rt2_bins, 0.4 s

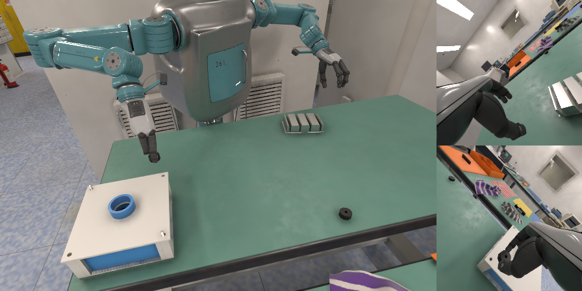R 342 -470 154, 1 1 -100, 89 -45 0, 13, tips 14 27 124, 15 65 125, 6 45 62. L 461 239 132, 32 -11 -94, -88 33 -34, 61, tips 15 -9 125, 21 -85 125, 4 -85 125. Base. Camera 819 -666 503, -62 53 -57, 69 72 -8

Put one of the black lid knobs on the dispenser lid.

0 92 68 126 127 128 127 255 128 128 128 128 128 128 128 128 128 128 128 128 128 128 128 93 128 128 128 128 128 128 128 128 128 128 128 128
